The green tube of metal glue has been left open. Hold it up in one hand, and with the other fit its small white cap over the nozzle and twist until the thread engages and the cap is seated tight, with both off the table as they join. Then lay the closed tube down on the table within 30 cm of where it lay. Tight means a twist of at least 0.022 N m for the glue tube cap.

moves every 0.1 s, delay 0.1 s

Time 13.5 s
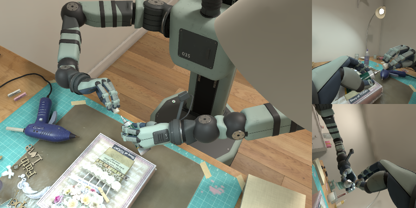C550 R470641366556537426554416498007t512528605i518546606m503550605r490542602e425636468 L480650351428547551568532566019t513478605i520447606m505447605r491464547e602626350

hold
R501499500
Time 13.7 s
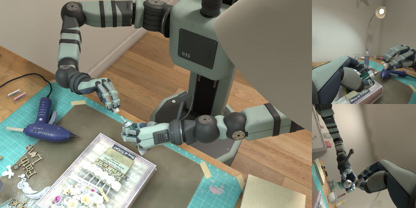C550 R470641366556537426554416498007t512528605i518546606m503550605r490542602e425636468 L480650351428547551568532566019t513479605i519447606m505447605r491464547e602626350

hold
R503501498 L499499499501502502500
R505502496 L498499498501504503500
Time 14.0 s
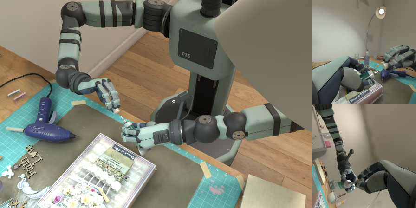C550 R470641366556537426554416498007t512528605i518546606m503550605r490542602e425636468 L480650351428547551568532566019t513479605i519447606m505447605r491464547e602626350

R506503494 L498499498
R506502495
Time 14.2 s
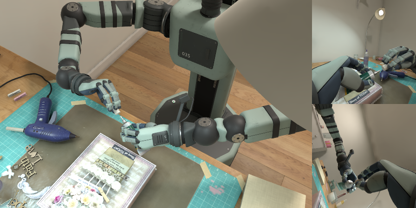C550 R471642365556537426554416498007t512528605i518546606m503550605r490542602e425636466 L480650351429545554569533564019t513479605i519447606m505447605r491464547e601627349

R504501498
hold
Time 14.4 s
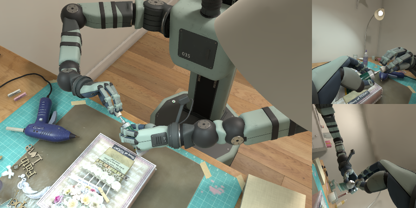C550 R472642363556537426554416498007t512528605i518546606m503550605r490542602e426636465 L479650350429545554570533563019t513479605i519447606m505447605r491464547e601627349

hold
hold
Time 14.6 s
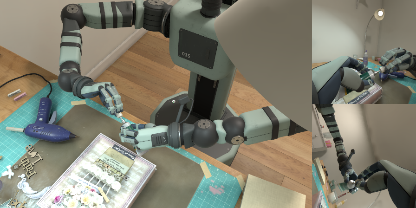C550 R472643363556537426554416498007t512528605i518546606m503550605r490542602e426636465 L479650350429545554570533564019t513479605i519447606m505447605r491464547e601627349

hold
R501500500 L501499500501500501500
R503501498
R505502495 Lt500491498i500505498
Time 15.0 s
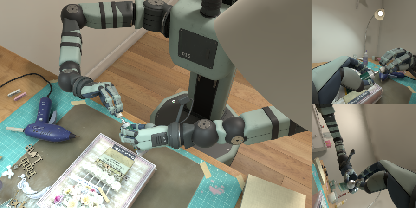C550 R472643363556537426554416498007t512528605i518546606m503550605r490542602e426636464 L480649350429544555569533564019t513479605i519447606m505447605r491464547e601628349

R506502494
R506502495
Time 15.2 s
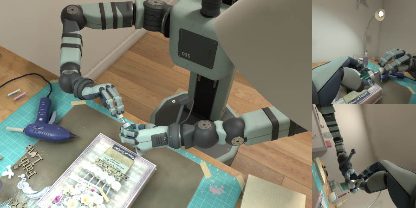C550 R473643361556537426554416498007t512528605i518546606m503550605r490542602e426636462 L480649350429544555569533564019t513479605i520447605m505447605r491464547e601628349

R505502495
R504502496
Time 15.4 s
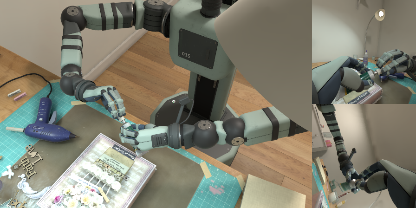C550 R475644360556537426554416498007t512528605i517546606m503549605r490542602e426637461 L480649350429544555569533564019t512479605i520447605m505447605r491464547e601628349

R503501498
L500499502
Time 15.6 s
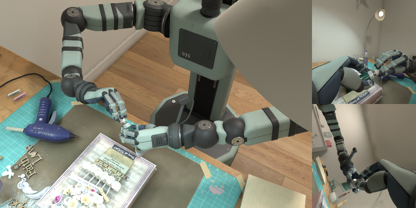C550 R475644359556537426554416498007t512528605i517546606m503549605r490542602e426637460 L480650350429544555569533564019t512478604i520447605m505447605r491464547e601628349

Rt502510497i500492497 Lt502489498i499506499m500505498
Rt502511497 Lt503488497
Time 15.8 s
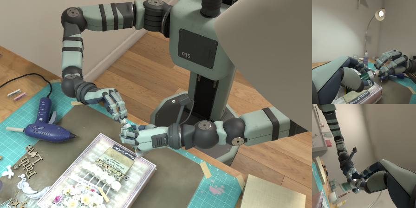C550 R475644359556537426554416498007t512528605i517546606m503549605r490542602e426637460 L480650350429544555569533564019t511478604i520447605m505447605r491464547e601628349

R501500500502501498500i499491497e499506500 Lt503487497
R501499500512508485500 Li499506498
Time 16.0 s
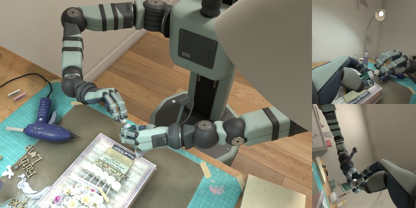C550 R475644359556537426554416498006t512528605i518546606m503549605r490542602e426637460 L480650350429544555569533564019t511478605i520447605m505447605r491464547e601628349

R501499500524516470500m501498499
R501498500529519463500
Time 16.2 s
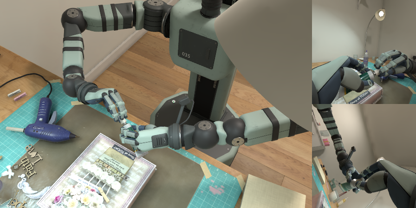C550 R475644359555537426540410484006t512528605i518546606m503550605r490542602e425639465 L480650350429544555569533564019t512478604i519447605m505447605r491464547e601628349

R501498499530519463500
R501499499530520463500
